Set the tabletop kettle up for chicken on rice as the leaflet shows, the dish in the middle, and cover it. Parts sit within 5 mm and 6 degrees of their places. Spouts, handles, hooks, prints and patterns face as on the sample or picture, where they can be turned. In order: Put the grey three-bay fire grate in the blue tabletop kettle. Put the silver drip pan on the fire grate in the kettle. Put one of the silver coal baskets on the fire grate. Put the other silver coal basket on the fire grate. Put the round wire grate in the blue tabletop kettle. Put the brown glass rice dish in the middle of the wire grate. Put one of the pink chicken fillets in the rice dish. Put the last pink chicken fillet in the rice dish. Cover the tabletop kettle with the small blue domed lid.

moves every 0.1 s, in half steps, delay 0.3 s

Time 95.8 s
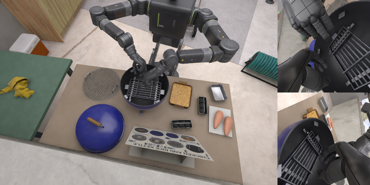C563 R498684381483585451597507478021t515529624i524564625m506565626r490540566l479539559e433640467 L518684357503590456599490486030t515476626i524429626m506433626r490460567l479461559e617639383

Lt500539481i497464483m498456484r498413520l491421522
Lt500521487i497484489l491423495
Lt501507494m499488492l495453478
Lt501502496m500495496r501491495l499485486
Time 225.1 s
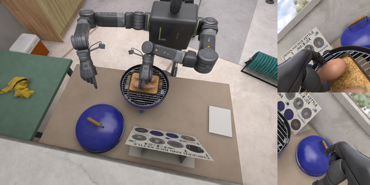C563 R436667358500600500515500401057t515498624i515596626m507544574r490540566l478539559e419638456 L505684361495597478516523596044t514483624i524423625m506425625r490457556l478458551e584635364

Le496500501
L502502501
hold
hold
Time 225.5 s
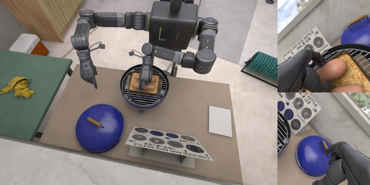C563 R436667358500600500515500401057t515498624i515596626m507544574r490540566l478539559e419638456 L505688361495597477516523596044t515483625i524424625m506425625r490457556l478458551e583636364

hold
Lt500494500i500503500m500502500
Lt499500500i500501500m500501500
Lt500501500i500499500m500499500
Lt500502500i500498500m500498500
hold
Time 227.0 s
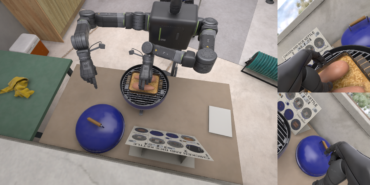C563 R436667358500600500515500401057t515498624i515596626m507544574r490540566l478539559e419638456 L505682361495597477516523596049t515486625i524421626m506422625r490459560l478461555e584634364

L502470501l501500502e503480503
Lr500499502l501500502e500490502
Lm500499501
hold
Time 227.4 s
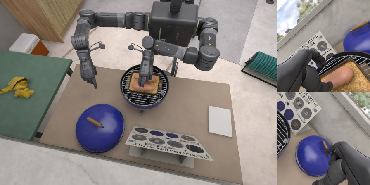C563 R436667358500600500515500401057t515498624i515596626m507544574r490540566l478539559e419638456 L505674361495597477516523596048t515485625i524421626m506422625r490461563l478461557e585629365

Lr500499501l500500501
hold
Rt500496499i501506498m499501505r500500501
Rt499485496i502516493m498512524r499502515l501499506
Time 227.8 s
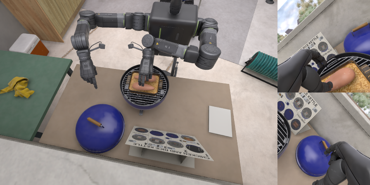C563 R436667358500600500515500401057t515498624i515596626m507544574r490540566l478539559e419638456 L505673361495597477516523596049t515485625i524421626m506421626r490460565l479461559e585629365

Rt499475490i504525488m497546540r497523541l499506528
Rt502472484i505524486m498576529r496565545l494539545
Rt501480486m499573508r496581524l488576525
Rt500490491i502510492r500566498l490577495
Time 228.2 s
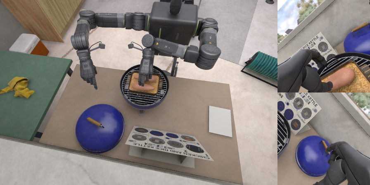C563 R436667358500600500515500401096t514478619i518616617m504570610r488549597l479540579e419638456 L505673361495597477516523596049t515485625i524421626m506421626r490460566l479461560e585629365

Rt499495495l497544483
Rt500499498r502513493l502514489
R501502498t500502502i500498502m501498503r501499502l504498502 L504500499
R500510484500504500500t500508507i500492508m501492508r500491508l503492508 L521498493500502500500
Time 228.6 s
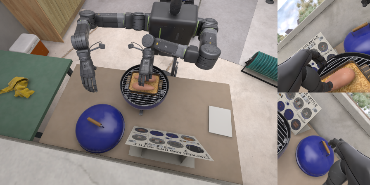C563 R436667358500600500515500401096t515464607i521628608m503629609r487626608l468619590e419638456 L505673361495597477516523596049t515485625i524421626m506421626r490460566l479461560e585629365

R498520466500510500500t500512509i500489509m500488509r500488510l502489509 L542498486502504500500
R498530441500516500500t500512508i500488509m500487509r500487509l501489509 L572496476504508499500
R497540420500518500500i500486509m500487508r500487508l500490507 L593496469506510499500e610502479
R496548408500522500500t500504502i500488507m500488507r500487506l500490507 L606494464506510499500e628502485
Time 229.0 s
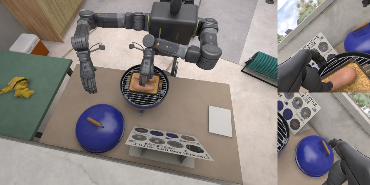C563 R435669355500600500512500401096t515471613i521622614m504622616r488621613l472613596e419638453 L509673360495597478517523596049t515485625i524421626m506421626r490460566l479461560e589629363

R495552402500524502500t500503502i500488506m500488504r500487503l500490506 L610494461506510499500e633502496
R494552401499524502500t500505503i500488504m500488502r500488501 L610496463506510499500e637510505
R494552401498524500500t500507504i500490502m500490501r500488500l500495502 L610494463506510499500e638510518
R492552401498526500500t500508504i500491501m500488501r500487500l500493503 L612494462506512499500
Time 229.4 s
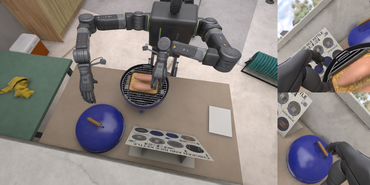C563 R434680335501600501495501400096t515480619i521605624m504605625r488602621l472599605e422636438 L531672352494598482525519595049t515485625i524421626m506421626r490460566l479461560e613629360

R493552403499526502500t500511504i500490500m500488500r500488500l500492503 L612494462505512497500
R494550407499524502500t500512502i500489500m500488500r500488500l501490502 L611496465507510496500
R494548417498520500500t500510501i500489500m500488500r500488500l501488501 L610494463508510498500
R496544443498514500500t500509500i500489500m500488500r500495500l500489500 L610492463506510499500
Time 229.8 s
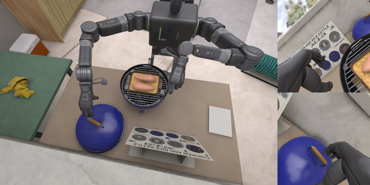C563 R433690315500600501478501402084t515491624i521591626m504590625r488587621l472590609e431637419 L553671344495599486533515593049t515485625i524421626m506421626r490460566l479461560e640633366

R497538472t500511500i500489500m500495500r500495500l500496500 L610492463505510497500e597512569
R498522492t500512500i500495500m500495500l500497500e508508490 L609494465505512497500
Rt500511500i500496500l500499500e501498498 L609494465505512497500
Rt500511500 L608494463505510497500
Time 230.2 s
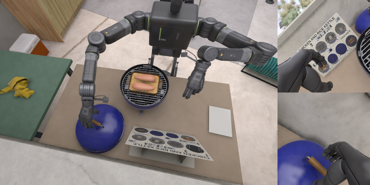C563 R432699305500600501471501404058t515505625i521577626m504578625r488578621l473579609e440643407 L576669336495600492540510591049t515485625i524421626m506421626r490460566l479461560e662637379

Rt500503500i500496500m500498500 L610496463505510497500
R500500500t501512499i500492499m500496499 L608494463505512497500
Rt500503500i501500500m499500500 L608494463503512497500
Rm500501500 L604494464503510497500
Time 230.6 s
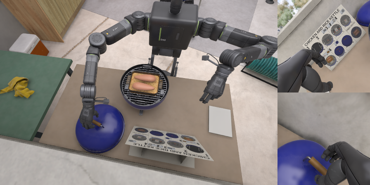C563 R432699305500600500471501404044t515515625i521574626m504575625r488576621l473578609e440643406 L598668329497600496547505588049t515485625i524421626m506421626r490460566l479461560e675640392

L597496468505510495500
Ri500502500 L574496476503508495500
L550496484501506498500
L525498494
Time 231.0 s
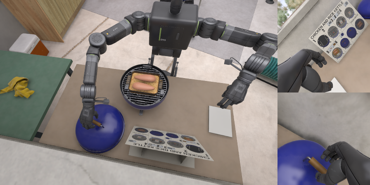C563 R432699305500600500471500404041t515519625i521574626m504575625r488576621l472578609e440643406 L618667322499600499553501585049t515485625i524421626m506421626r490460566l479461560e680642399

hold
hold
hold
hold
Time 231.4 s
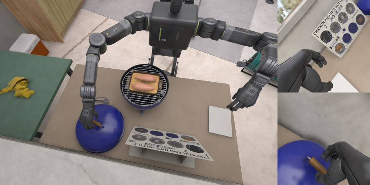C563 R432699305500600500471500404042t515518625i521575625m504575625r488576621l472578609e440643406 L623667321499600500555501584049t515485625i524421626m506421626r490460566l479461560e681643400

hold
hold
L497500503
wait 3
R500516502
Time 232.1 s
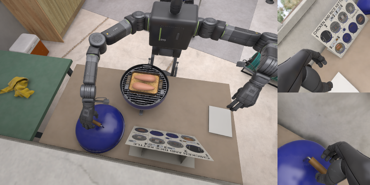C563 R432699305500600500471500404042t515518625i521575625m504575625r488576621l472578609e440643406 L623667321499600500555501584049t515485625i524421626m506421626r490460566l479461560e681643400

R500532502498500500500
R500542502
R499540502
R500532502
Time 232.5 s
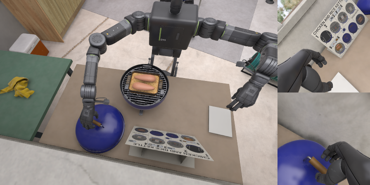C563 R432703305500600500471500404042t515518625i521575625m504575625r488576621l472578609e440644406 L623667321499600500555501584049t515485625i524421626m506421626r490460566l479461560e681643400

R500524502
R500512500
hold
hold
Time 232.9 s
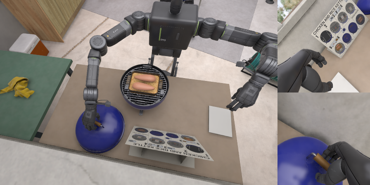C563 R432709305500600500471500404042t515518625i521575625m504575625r488576621l472578609e440647406 L623667321499600500555501584049t515485625i524421626m506421626r490460566l479461560e681643400

R500500502
hold
Rt500505500i500495500m500495500r500495500l500495500
hold
Rt500505500i500495500m500495500r500495500l500495500
Rt500505500i500495500m500495500r500495500l500495500
Rt500505500i500495500m500495500r500495500l500495500
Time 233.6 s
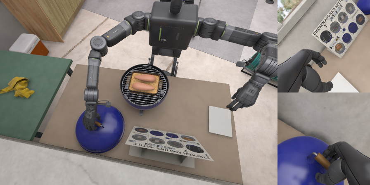C563 R432709305500600500471500404037t515521625i521573626m504573625r488574621l472575609e441648406 L623667321499600500555501584049t515485625i524421626m506421626r490460566l479461560e681643400

Rt500505500i500495500m500495500r500495500l500495500
Rt500505500i500494500m500495500r500495500l500495500
Rt500505500i500494500m500495500r500495500l500495500
Rt500505500i500494500m500495500r500495500l500495500
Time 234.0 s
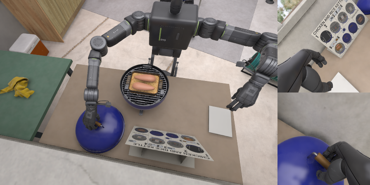C563 R432709305500600500471500404023t515527625i521566626m504565625r488567621l472568609e441648406 L623667321499600500555501584049t515485625i524421626m506421626r490460566l479461560e681643400

Rt500505500i500494500m500495500r500495500l500495500
Rt500505500i500494500m500495500r500495500l500494500
Rt500505500i500499500m500495500r500495500l500494500
Rt499505500m500495500r500495500l501494500
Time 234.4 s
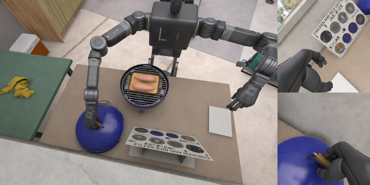C563 R432709305500600500471500404012t515533625i521559626m504560625r488561622l472563609e441648406 L623667321499600500555501584049t515485625i524421626m506421626r490460566l479461560e681643400

Rt499501500m500495500r500495500l501495500
Rt500507497i499494498m500499499r500494500l500495500
Rt502519492i499487495m500497497l500498499
Rt504530486i499483493m500495496l501497499
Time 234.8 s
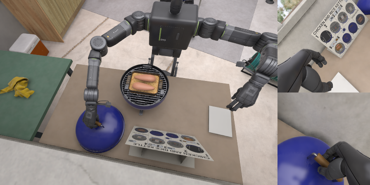C563 R432709305500600500471500404004t515536625i521558626m504553626r488554622l472555610e441648406 L623667321499600500555501584049t515485625i524421626m506421626r490460566l479461560e681643400

Rt503530485i499484493m500494497l502496499
Rt502527487l502496499 L500498502
Rt502525488i498484493m500498499l502495498
Ri499483493l503495498
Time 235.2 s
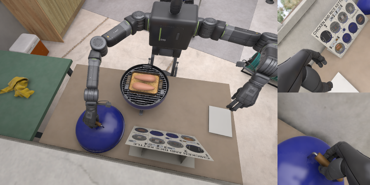C563 R432710305500600500471500404000t516542623i521554625m504549622r488550622l472555610e441648406 L623667321499600500555501584049t515485625i524421626m506421626r490460566l479461560e681643400

Rt502524488
hold
Rt499525488
Ri494485494
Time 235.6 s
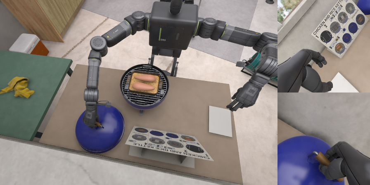C563 R432710305500600500471500404000t518542623i523555625m504547622r488550622l472553609e441648406 L623667320499600500555501584049t515485625i524421626m506421626r490460566l479461560e681643400

R500494502
R499492502
R499492502t500524489i497483493l503494498
hold
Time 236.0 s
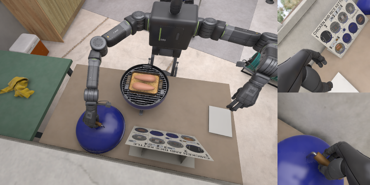C563 R432710305500600500471500404000t517542622i523555625m504547621r488550622l472555610e441648406 L623667320499600500555501584049t515485625i524421626m506421626r490460566l479461560e681643400

hold
R500482502
R500470502
R500462502t499524489l504494497
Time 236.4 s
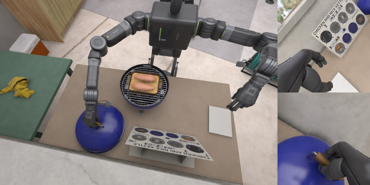C563 R432709305500600500471500404000t517542623i524554625m504547621r488550622l473555610e440648406 L623667320499600500555501584049t515485625i524421626m506421626r490460566l479461560e681643400

R500464502
R500474502
Rl503495498e501488498
hold
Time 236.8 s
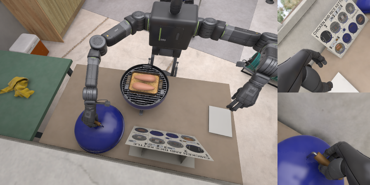C563 R432705305500600500471500404000t517542623i525554625m504547621r488550622l474555610e440645406 L623667321499600500555501584049t515485625i524421626m506421626r490460566l479461560e681643400

hold
hold
hold
hold
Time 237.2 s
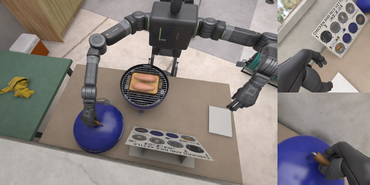C563 R432703305500600500471500404000t517542623i525554625m504547621r488550622l474556610e440644406 L623667320499600500555501584049t515485625i524421626m506421626r490460566l479461560e681643400

R500498502t499523490i495483492l503495498
R500500502
hold
hold
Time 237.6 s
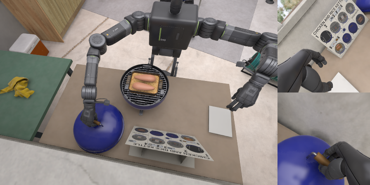C563 R432703305500600500471500404000t517542623i525554625m504547621r488550622l474557610e440644406 L623667320499600500555501584049t515485625i524421626m506421626r490460566l479461560e681643400

hold
R501478504
R503458505
R508432508t501524489l503494497
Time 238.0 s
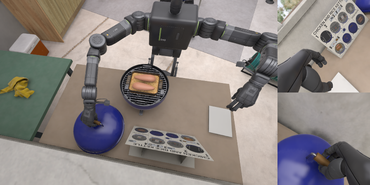C563 R432703305500600500471500404000t517541623i526552624m504547621r488550622l475558610e440644406 L623667320499600500555501584049t515485625i524421626m506421626r490460566l479461560e681643400

R514418513500498502500
R518404516
R521402519500496500500t501523490l502496498e494452516
R524400521e497448513
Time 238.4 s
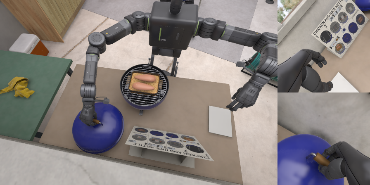C563 R433694305500600500471500404000t517541623i526552624m504547621r488550622l475558609e439639408 L623667320499600500555501584049t515485625i524421626m506421626r490460566l479461560e681643400

R524402521502496500500
R524402521l502497498
R523404519
R523404519500498500500
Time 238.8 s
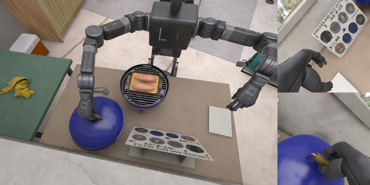C563 R437675309500600500473500404000t517542623i526552624m504547621r488550622l475559609e438630411 L623667321499600500555501584049t515485625i524421626m506421626r490460566l479461560e681642400

R526402520500496500500t502522490l502498499e512458505
R526402520500496502500e516454506
R524402521500496502500e519456502
R524402521e522456499
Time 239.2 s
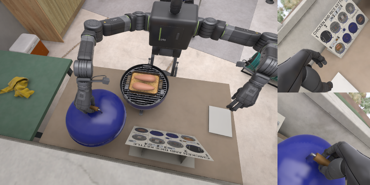C563 R442654313500600500475500403000t517542623i526552624m504547621r488550622l475560608e439623413 L623667320499600500555501584049t515485625i524421626m506421626r490460566l479461560e681642400

R524402521502498500500e527456502
R528404522500496500500e527456500
R533408527500496500500t503522490i493484492l502498499e526458504 L500500502
R544420537500496500500e516464515
